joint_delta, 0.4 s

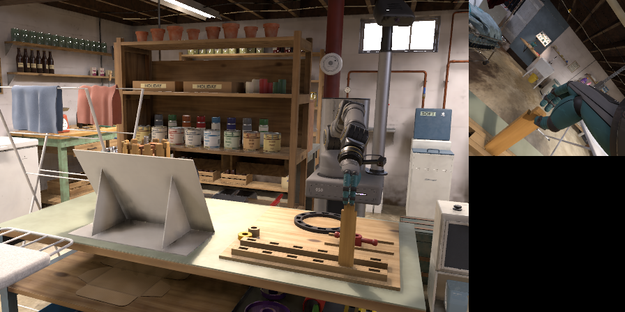R joints -19 58 -14 48 -8 19 24, 759 128 193, 36 0 -93, 93 -1 36, 19, tips 13 24 105, 20 56 105, 5 55 105. Torso joints 584. Base. Camera 1737 216 461, -92 -37 -17, -37 93 1

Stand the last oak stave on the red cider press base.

R497508494506499486506481t500506500i500493500m500495500 B500500500
